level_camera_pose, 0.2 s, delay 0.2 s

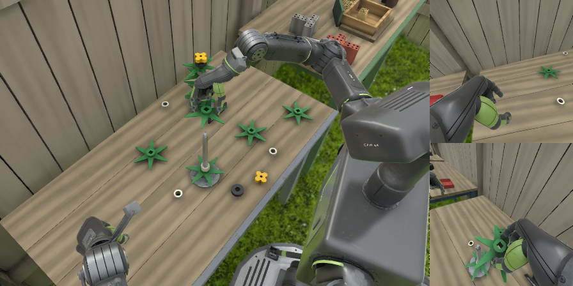R -8 705 645, -7 91 -40, -98 1 19, 28, tips 15 16 125, 15 74 125, 6 45 63, -10 42 56, -22 42 51. L -219 763 303, 20 92 35, 87 -1 -49, 25, tips 15 -19 124, 15 -74 125, 6 -43 74, -10 -40 66, -21 -39 60. Base. Camera 1730, 2 80 60, 100 -2 0
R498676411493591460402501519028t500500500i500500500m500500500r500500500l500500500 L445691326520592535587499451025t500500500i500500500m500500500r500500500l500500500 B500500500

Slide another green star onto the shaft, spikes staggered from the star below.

R495676408494591460401501517013t501511499i501490499l501500500 L445691326520592534587499451025i501500500
